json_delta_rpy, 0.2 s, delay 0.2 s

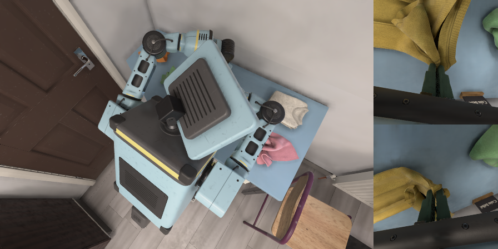R 421 84 940, 37 22 -90, 0 97 23, 5. L 554 80 941, 0 23 -97, 0 97 23, 4. Base. Camera 7 -227 1746, 25 30 -92, 58 -81 -10

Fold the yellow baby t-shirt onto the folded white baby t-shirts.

{"right": {"position": {"x": -0.3, "y": -0.3, "z": -0.2}}, "left": {"grip": 0.04}, "base": {"forward": 0.0, "left": -21.1, "turn_left": 0.0}}
